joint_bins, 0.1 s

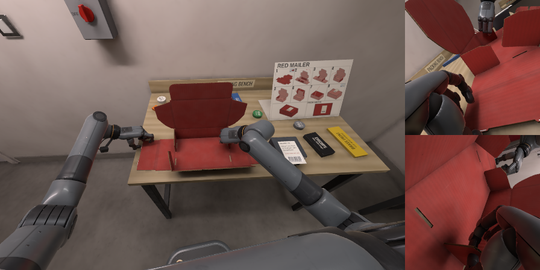R joints 2 38 -20 116 39 -55 -57, 555 -212 40, 54 -21 -81, 26 96 -8, 0, tips 18 32 106, 24 47 106, 6 45 63, -14 43 57. L joints 31 26 -10 68 81 -78 -69, 618 183 12, 2 -29 -96, -27 92 -28, 26, tips 17 -16 108, 26 -74 109, 6 -44 75, -13 -40 66. Torso joints 668. Base. Head -10 50. Camera 123 -11 619, 64 -11 -76, -17 -98 0

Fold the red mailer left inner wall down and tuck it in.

128 128 128 128 128 128 128 0 128 128 128 128 128 128 128 128 128 128 128 128 129 127 134 123 137 124 125 25 128 128 128 128 128 128 128 128 128 128 128 128 128 128 128 128 128 128
